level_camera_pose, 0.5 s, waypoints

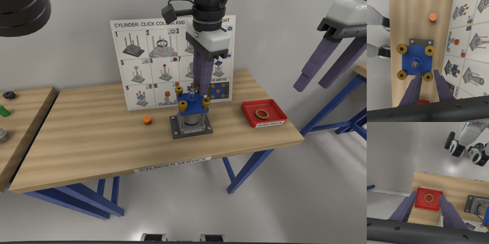R 326 227 313, 0 100 0, -98 0 -18, 62. L 52 285 377, 0 100 0, -38 0 92, 34. Base. Head 0 50. Camera 425, 0 77 64, 100 0 0
R581557328500600500402500482062 L513571344500600500462500592034 B500500500 E500500

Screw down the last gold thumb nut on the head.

L513571344500600500470500595000
